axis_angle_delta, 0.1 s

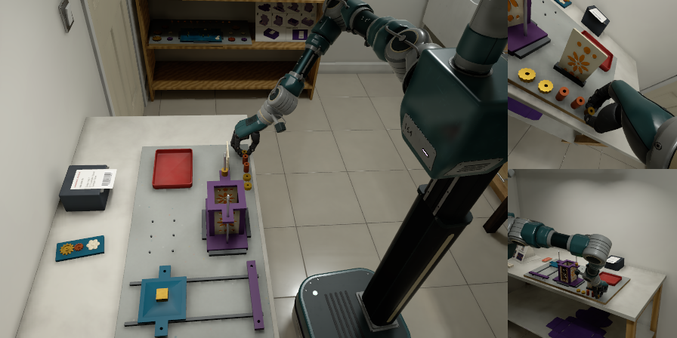R 399 -368 37, 2 3 -100, 99 -10 2, 9, tips 16 35 124, 24 59 126, 6 59 125, -10 43 56, -22 42 51. Base. Camera 609 552 916, -18 -68 -71, -98 20 6

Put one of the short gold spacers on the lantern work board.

position: 0.0 0.0 0.0; gripper: 0.0; thumb: 0.1 0.5 -0.1; index: -0.1 -0.3 -0.1; middle: 0.0 -0.2 -0.1; ring: 0.0 0.0 0.0; little: 0.0 0.0 0.0
